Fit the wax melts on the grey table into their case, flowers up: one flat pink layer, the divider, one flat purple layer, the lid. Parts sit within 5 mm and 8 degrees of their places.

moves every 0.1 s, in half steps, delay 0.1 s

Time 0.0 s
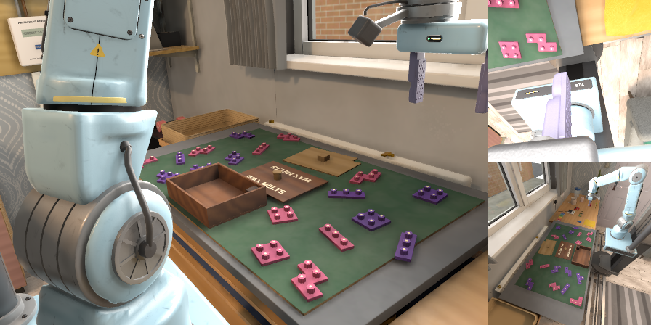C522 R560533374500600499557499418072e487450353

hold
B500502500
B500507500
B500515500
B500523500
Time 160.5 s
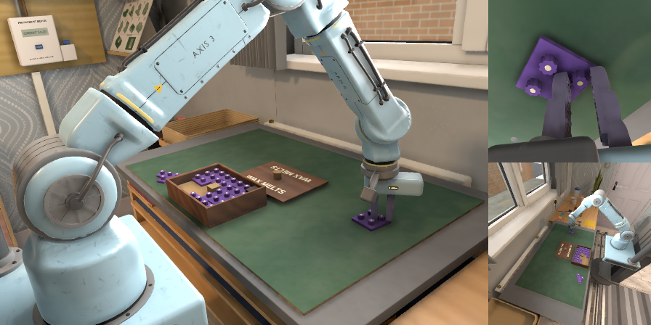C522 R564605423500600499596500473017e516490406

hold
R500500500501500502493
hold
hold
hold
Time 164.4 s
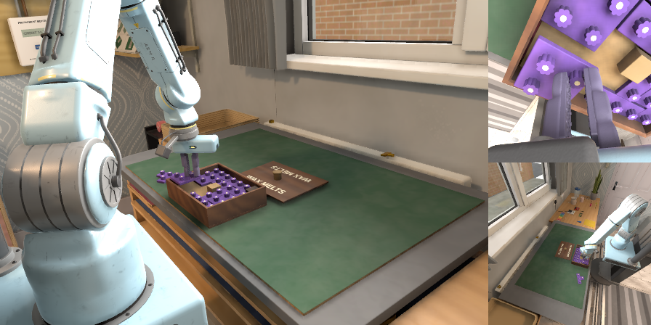C522 R463594467501600499599499483012e448472430

R501514502500500500500
hold
hold
hold
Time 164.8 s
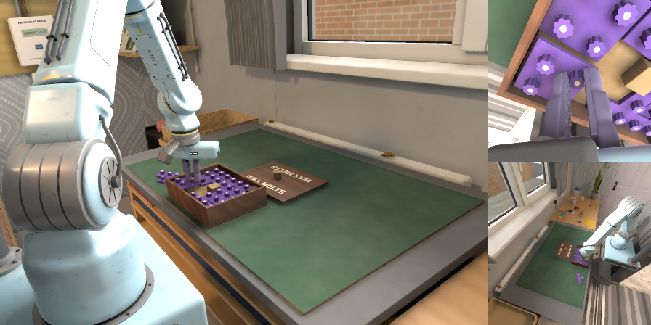C522 R463597467500600499599500484012e448473431

R499500498
R499502498
R500506500
R500510500
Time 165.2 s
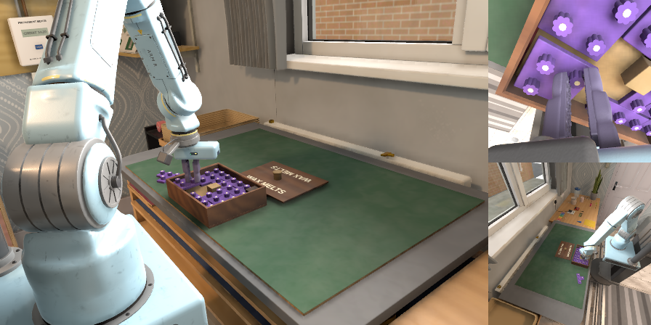C522 R463597467500600499599500484012e449473431

R497508503
R495506506
R497504505
R498504501
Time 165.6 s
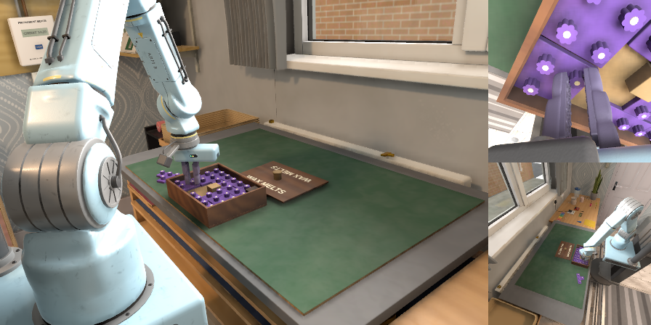C522 R463599468500600499599500484012e448474432

hold
R500502500
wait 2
R500502500500500500505
hold
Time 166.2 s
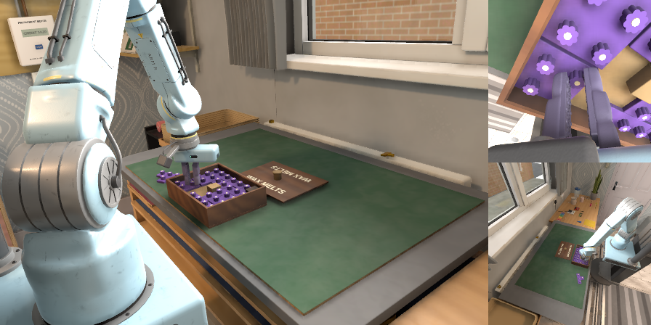C522 R463599467500600499599500484014e448475432

hold
R500500500
hold
R498496501
R497484503
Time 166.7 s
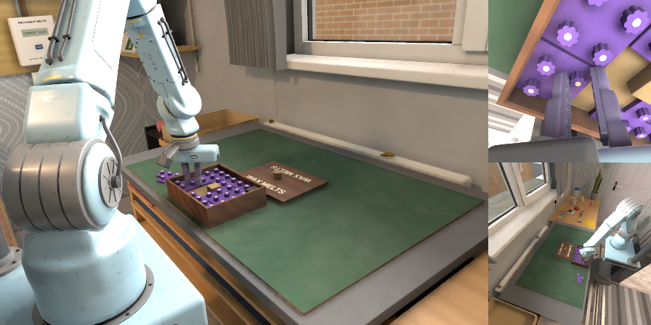C522 R463599468500600499599500484017e448474432

R497464503
R490450516500494500500
R476446537500486500500
R458460561500478500500
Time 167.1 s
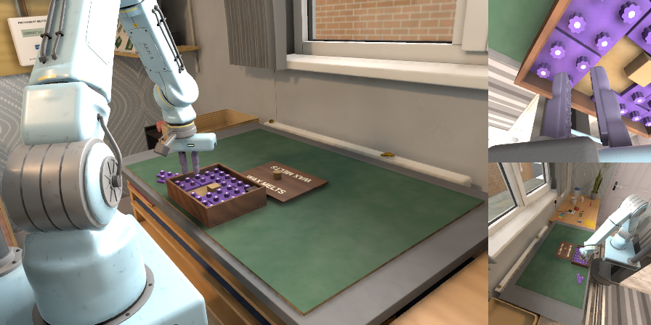C522 R460589472500600500599500488017e445470428

R448486576500472500500
R443512582500468500500
R442528584500468500500
R448538576500472500500e471558550
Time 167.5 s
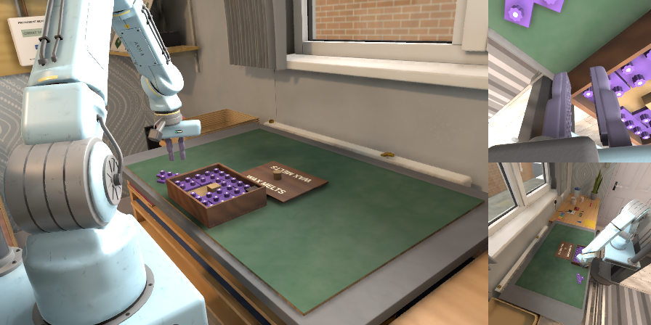C522 R446591491500600499599500514017e439477435

R453546566500476500500e473560550
R466544548500482500500
R483540526500490500500
R495528510
